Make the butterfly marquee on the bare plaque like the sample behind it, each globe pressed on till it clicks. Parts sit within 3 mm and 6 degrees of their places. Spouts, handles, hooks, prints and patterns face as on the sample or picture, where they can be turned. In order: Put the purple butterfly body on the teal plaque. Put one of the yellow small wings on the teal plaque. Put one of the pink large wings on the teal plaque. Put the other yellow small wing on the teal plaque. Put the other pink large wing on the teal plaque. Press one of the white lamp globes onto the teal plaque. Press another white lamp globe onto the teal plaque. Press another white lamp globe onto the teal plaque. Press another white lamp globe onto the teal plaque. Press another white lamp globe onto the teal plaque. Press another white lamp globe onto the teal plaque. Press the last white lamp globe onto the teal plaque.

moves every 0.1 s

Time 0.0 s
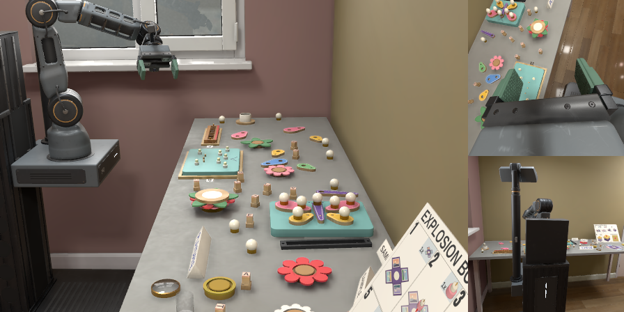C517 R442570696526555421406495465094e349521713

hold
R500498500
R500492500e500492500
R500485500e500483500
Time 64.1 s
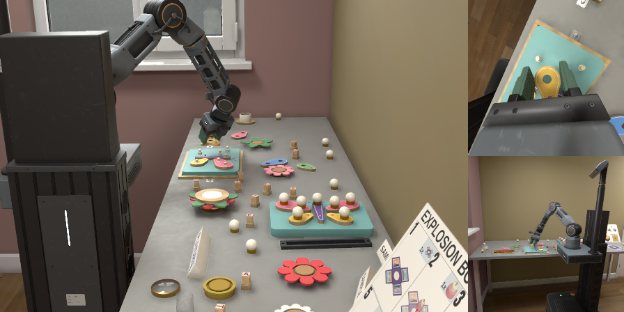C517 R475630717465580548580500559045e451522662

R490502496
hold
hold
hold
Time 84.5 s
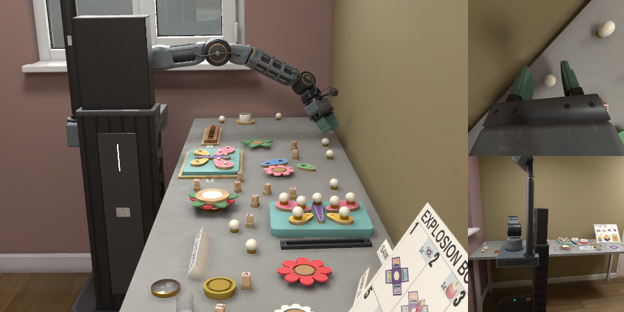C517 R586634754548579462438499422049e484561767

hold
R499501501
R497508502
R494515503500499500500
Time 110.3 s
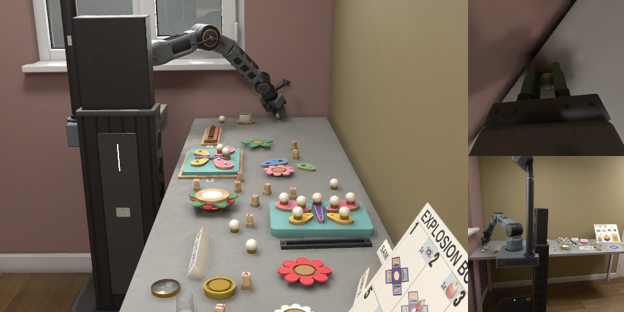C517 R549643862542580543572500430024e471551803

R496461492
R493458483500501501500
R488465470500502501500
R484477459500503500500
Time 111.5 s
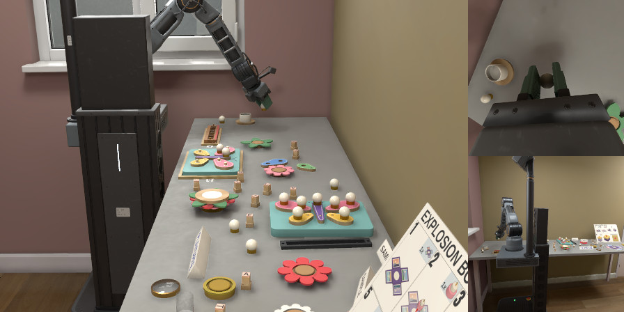C517 R530624813548579538561501421024e457515779

R481501450499505500500
R481501450499505500500
R481502450500505500500
R481501450500505500500
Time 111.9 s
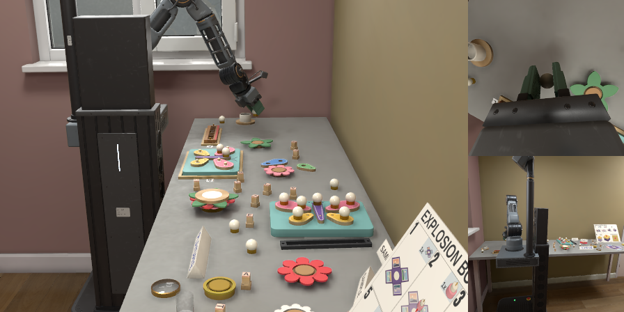C517 R521624791551579534555500416024e454510769

R481501450500505500500
R481501451500505501500
R482501451499505501500
R481501450499505500500
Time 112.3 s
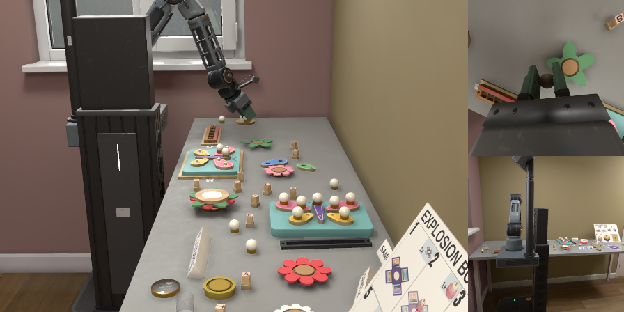C517 R513624769553580530548500413024e449507758

R481501450500505500500
R481501450500504500500
R482501451500504500500
R482502451500504500500
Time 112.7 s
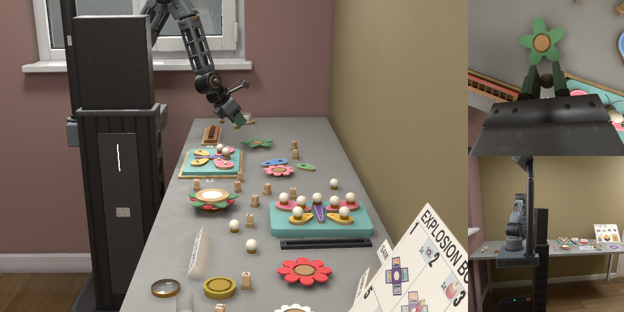C517 R504624746555579526543501409024e445506746

R482505452499504501500
R484508456499503501500
R490514472500502500500
R497517489
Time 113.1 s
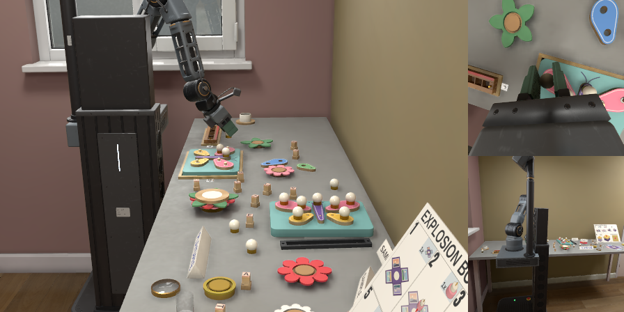C517 R497628728556579524539501408024e443509735

R500512499
hold
R500500500
hold
hold
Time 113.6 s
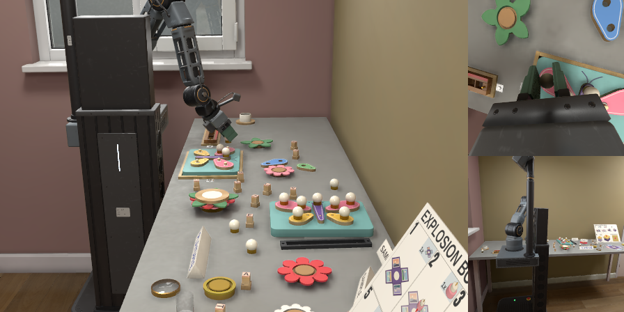C517 R497631728556579524538501408024e445511733

hold
R499502500499501500500
R499504499
R499505500
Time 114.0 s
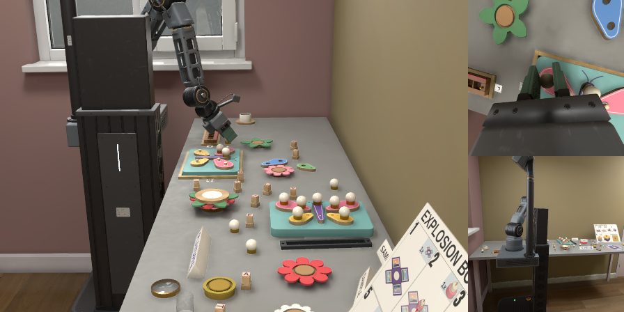C517 R496633728556580523537500407024e446512733

R500506499
R500506500
R500506500
R500506500
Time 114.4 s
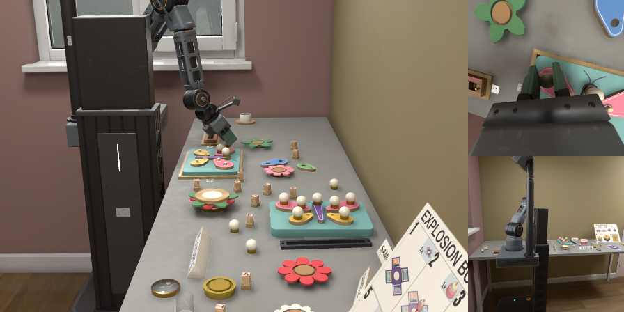C517 R496635728556580523538500407024e447514732

R500506500
R501509500
R502510501
R502507501
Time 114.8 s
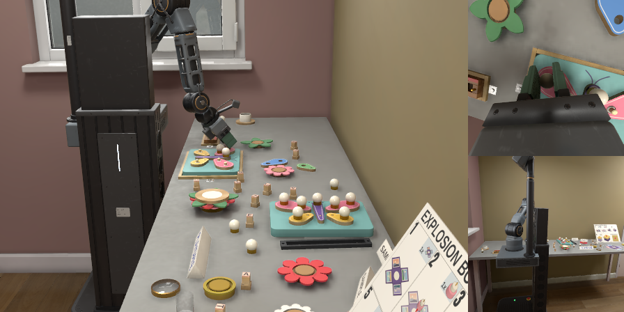C517 R496637728556579523537500407024e449515730

R503508501
R503509501
R503510501
R503511501
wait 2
R502504501
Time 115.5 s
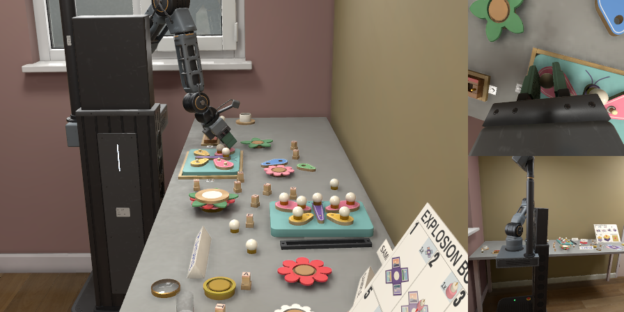C517 R496637728556579523538500407024e449516730

R501498500
R501497500
hold
hold
R501499500500500500512
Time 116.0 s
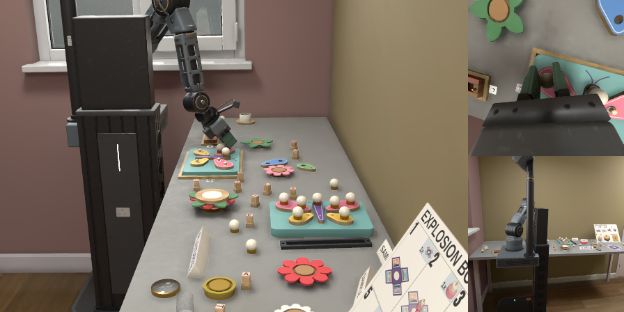C517 R496637728556580523538500407024e449515731

R501500500
hold
hold
hold
hold
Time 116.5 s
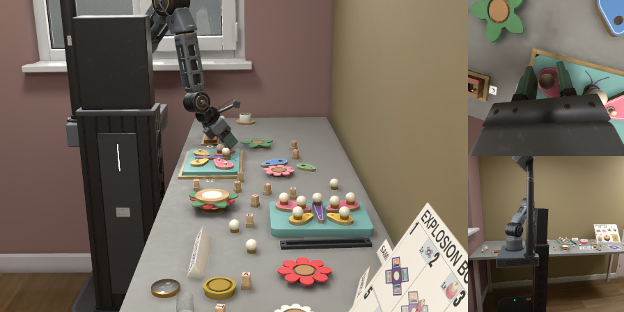C517 R496637728556580523538500407036e449515731

hold
R500488501498500498513
R500476504497500497500
R497474520499499501500
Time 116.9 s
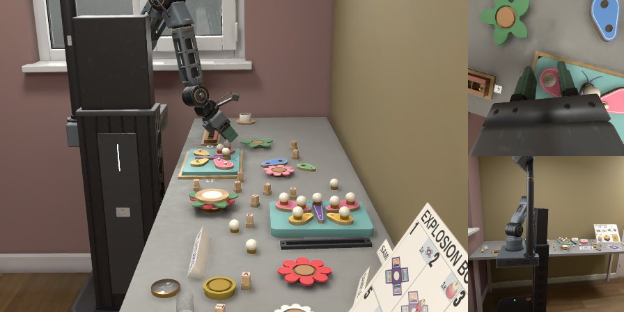C517 R496630729558579521538497407044e445511734

R495478537501498506500
R494487548502498510500
R493497552502498513500
R493502552500498514500
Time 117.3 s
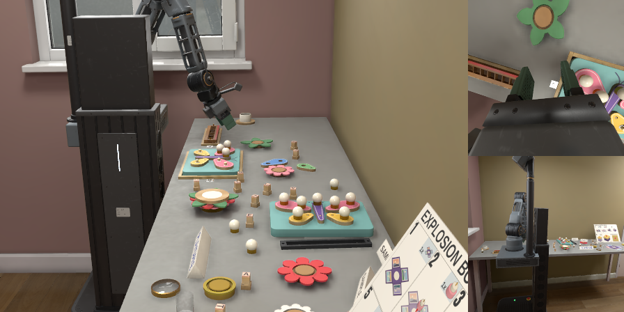C517 R494626748546586524540504408049e441504748

R493502551499499513500
R492502551497499510500
R493502550495499508500
R494502551494500506500
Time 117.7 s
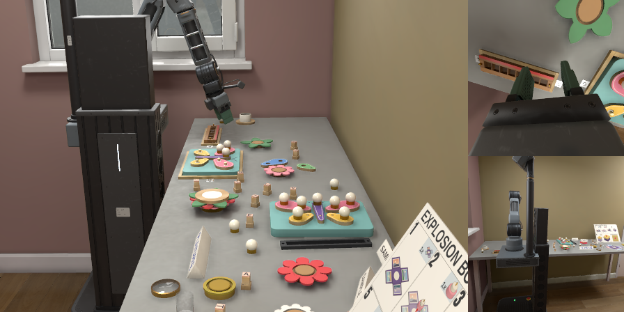C517 R491626774530594518540505409049e440502762

R495502550494500503500
R496501546495501500500
R497500542496502498500
R497500536497501498500
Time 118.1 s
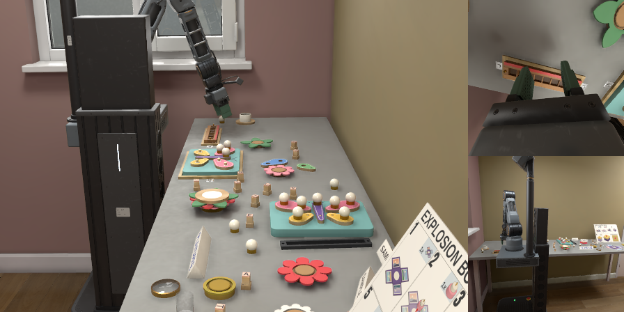C517 R489627794531595510539497408049e440502774

R497501528499501497500
R498500522500501497500e498502512
R498500520500501497500
R500500523500501497500
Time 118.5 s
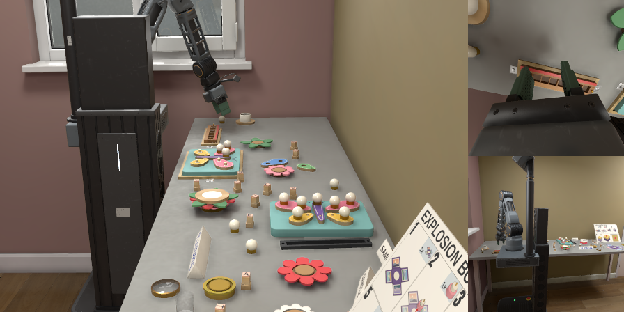C517 R489627804536593508537494407049e439503781

R499501530502502495500
R498500542503503493500
R498503551504503492500
R498505553506503492500
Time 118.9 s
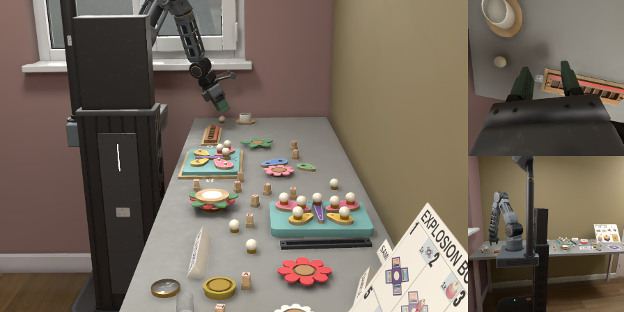C517 R488628824546588511533495406049e438506791

R497508551507501493500
R496511549506498495500
R497511541504496497500
R498509529502496499500
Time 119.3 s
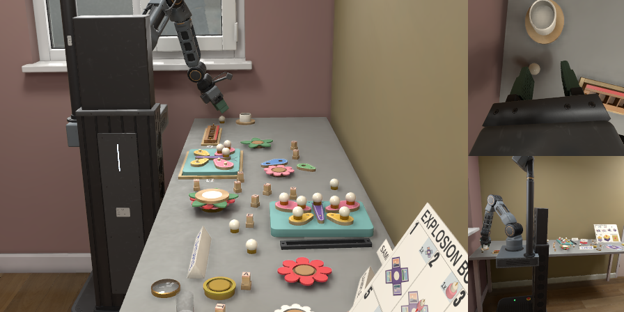C517 R486633843552584519536499407049e438513803

R500506516501497500500
hold
R500500500
hold
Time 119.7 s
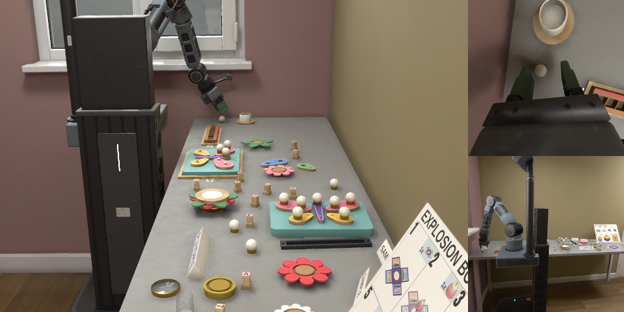C517 R486634846551584520537500407049e439515806

hold
R502502505
R504506513
R504513514
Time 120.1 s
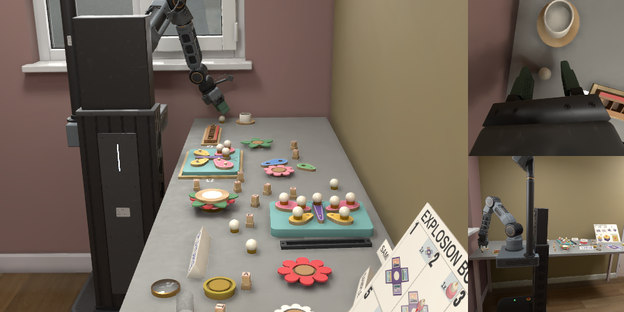C517 R487636850551584520537500407049e439517808

R502521509
R501522504
R501517501
R500510500
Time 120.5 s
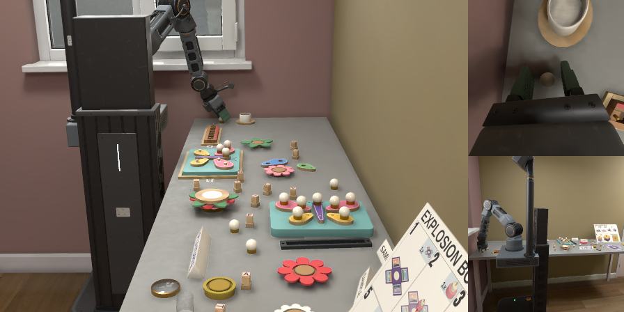C517 R488645851551584520537500407049e443524813

hold
hold
R500500500500500500466
hold
hold
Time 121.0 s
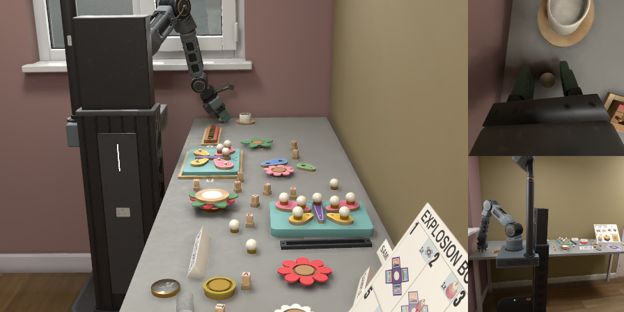C517 R488645851551584521537500407042e443524813

hold
hold
hold
hold
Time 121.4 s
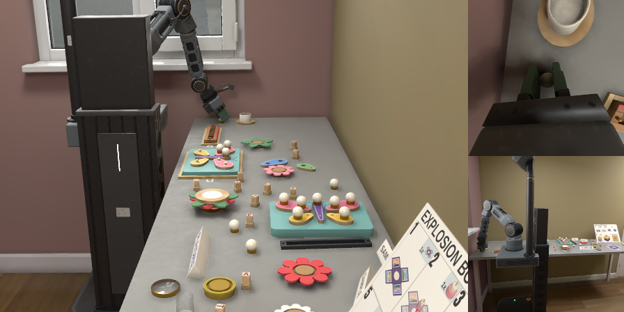C517 R488645851551584521537500407024e443524813

hold
R499486498
R497471496
R492462489
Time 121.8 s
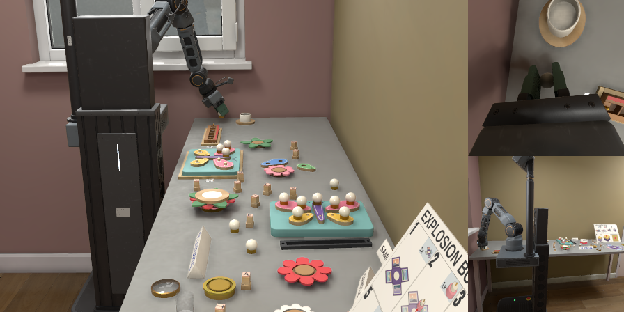C517 R487637850551583521537500407024e441519810

R487460483
R487467483
R490478487
R495489493
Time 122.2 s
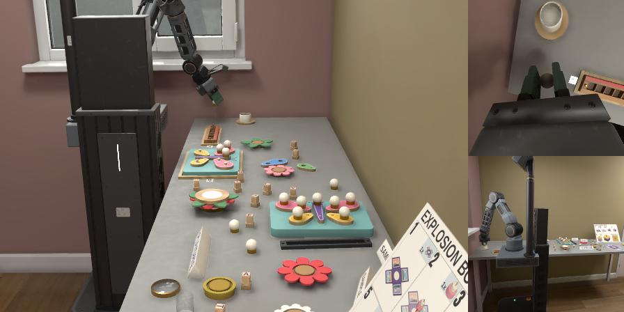C517 R482624843551583521537500407024e432508799

hold
hold
hold
hold
hold
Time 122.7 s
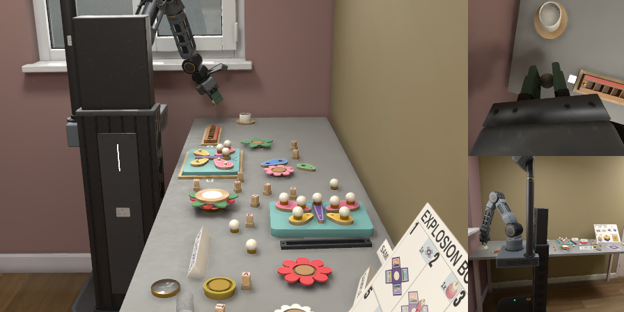C517 R482623843551584520537500407024e432507798

B498500499
B493500500
B486500500
B479500500
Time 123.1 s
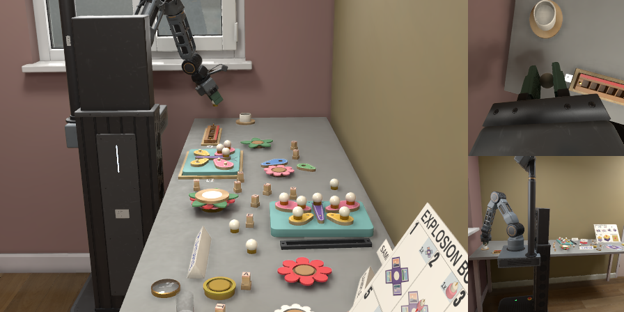C517 R482623839551584520537500407024e432507795

B471500500
B464500501
B458500501
B453500501
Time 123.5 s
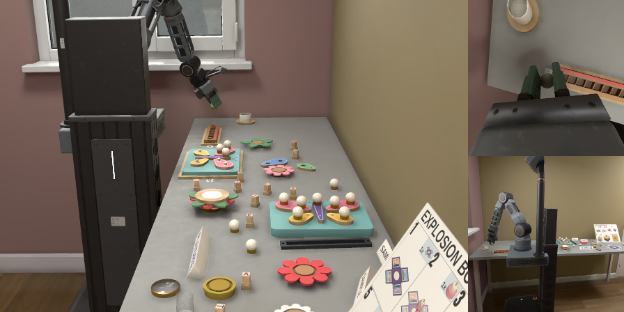C517 R481623825551584520537500407024e431507780

B448500501
B443500501
B438500501
B435500501
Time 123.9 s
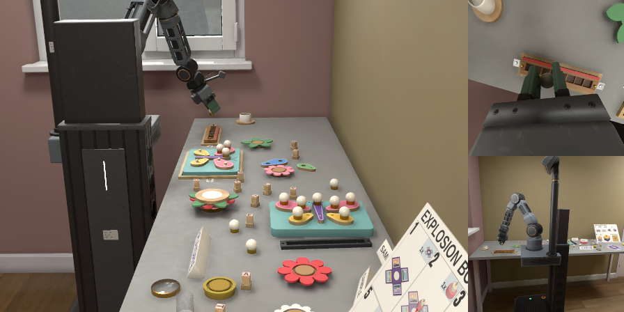C517 R480623800551584520538500407024e430507755

B433500501
B431500501
B430500501
B430500501
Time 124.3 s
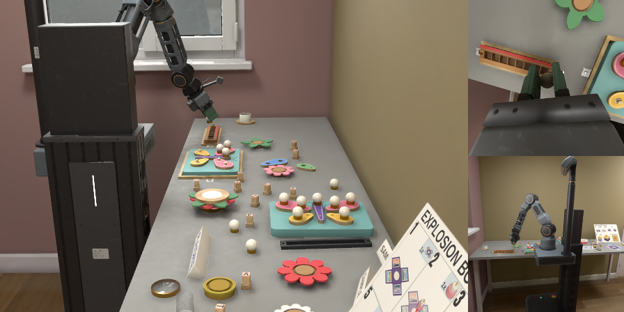C517 R478623765551584521538500407024e429507724

B431500501
B432500501
B435500501
B438500501
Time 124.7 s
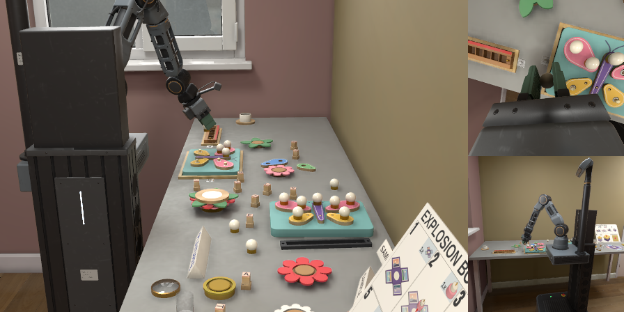C517 R477623736551584521538500408024e428507694

B441500501
B445500501
B451500501
B457500500
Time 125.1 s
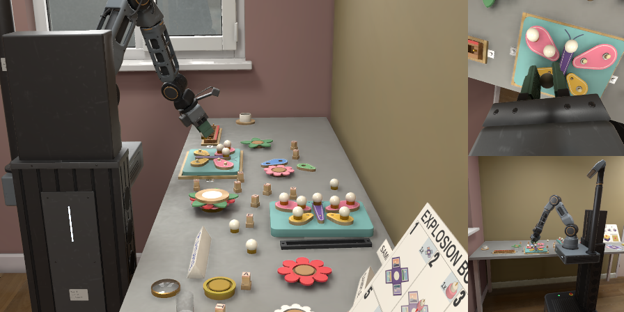C517 R476623712551584521538500408024e427507669

B463500500
B469500500
B476500500
B483500500
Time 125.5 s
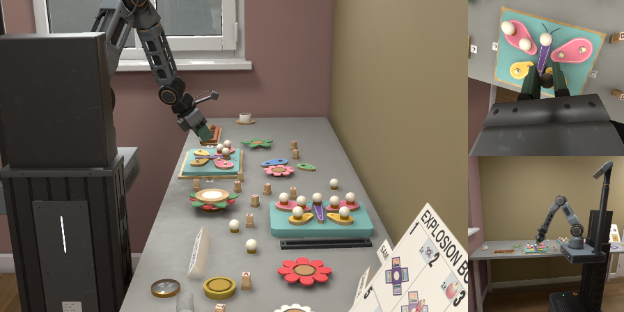C517 R476623700551584521538500408024e426507655

B490500500
hold
hold
hold
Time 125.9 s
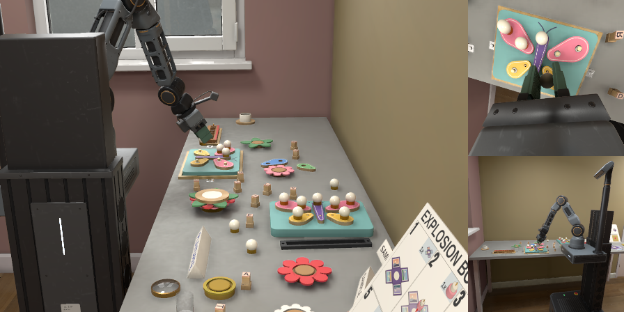C517 R476623698551584521538500408024e426507653

hold
R498500510
R497501521
R495503532
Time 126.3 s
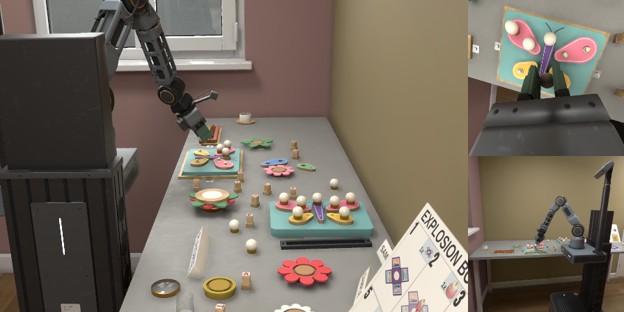C517 R475624704551584521538500408024e426508655

R494504538
R494507540501500500500
R494511535
R496514521
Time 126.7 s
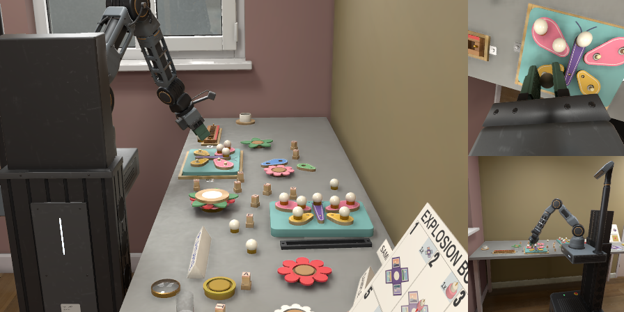C517 R472628720551584521538500408024e426515665

R499515507
R501509500
hold
hold
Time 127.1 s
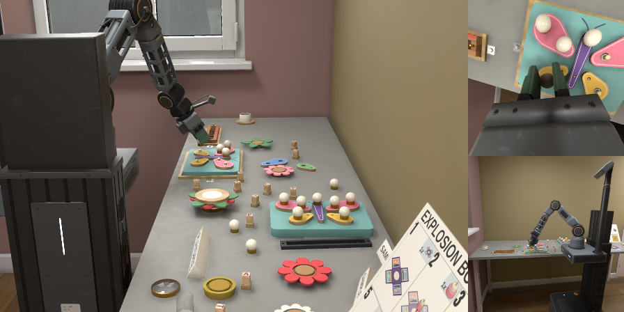C517 R472631721551583521538500408024e427518668

hold
R498502502500501500500
R496505504499501499500
R497506503
R499506501500500500500
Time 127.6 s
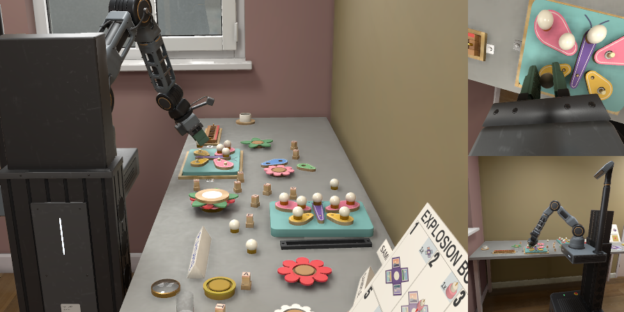C517 R471633722552583520537499407024e426519669

R500506500
R500506500
R500506500
R501507500
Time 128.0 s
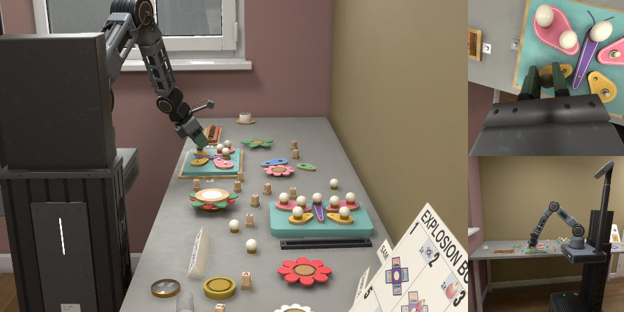C517 R471636722552583520537500407024e427521671

R501509500
R501510500
R501512500
R502514500
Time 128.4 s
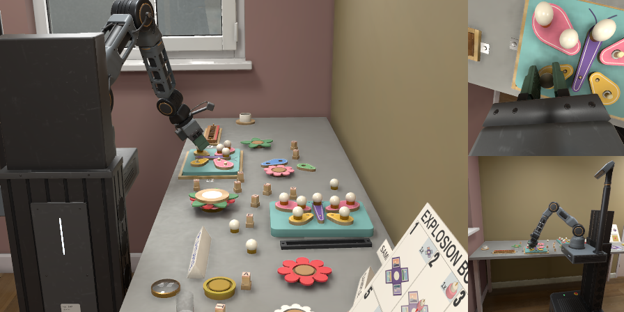C517 R471637722552583521537500407024e427522672

R502515500
R502516500
R502517500
hold
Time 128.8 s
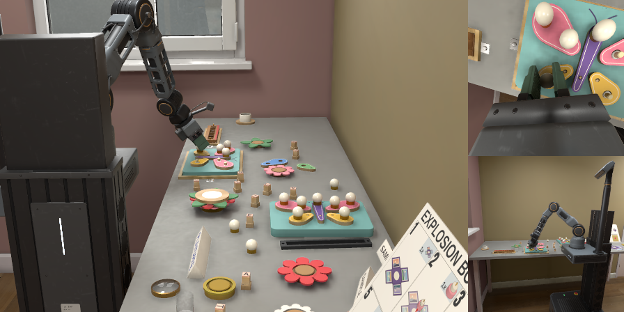C517 R471637722552583521538500407024e427522672

hold
R501508500
R500499500
R500497500
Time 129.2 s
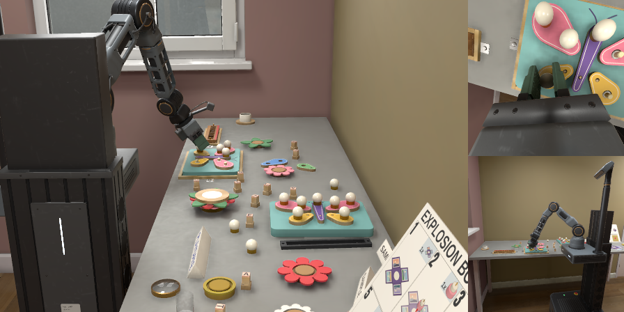C517 R471637722552583521537500407024e427522671

hold
hold
hold
R500500499500500500513
